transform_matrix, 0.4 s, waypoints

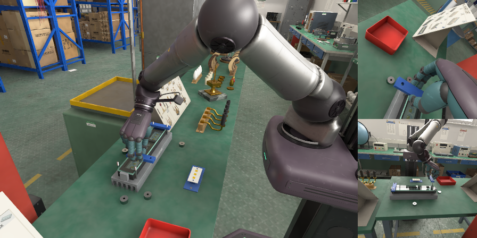R 511 121 949, 1 2 -100, 1 100 2, 17, tips 15 29 124, 24 61 126, 7 62 125, -10 41 57, -22 41 51. Base. Camera 258 587 1376, 24 -84 -49, -95 -30 4
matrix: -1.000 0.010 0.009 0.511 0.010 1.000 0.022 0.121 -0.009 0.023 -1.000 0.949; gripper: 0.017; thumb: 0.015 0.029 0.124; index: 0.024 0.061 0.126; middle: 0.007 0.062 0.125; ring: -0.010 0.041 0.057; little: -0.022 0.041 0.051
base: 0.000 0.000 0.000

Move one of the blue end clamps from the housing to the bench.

matrix: -1.000 0.009 -0.002 0.450 0.009 1.000 0.024 0.067 0.002 0.024 -1.000 0.890; gripper: 0.003; thumb: 0.016 0.043 0.120; index: 0.023 0.054 0.124; middle: 0.006 0.056 0.123; ring: -0.010 0.043 0.056; little: -0.021 0.040 0.052
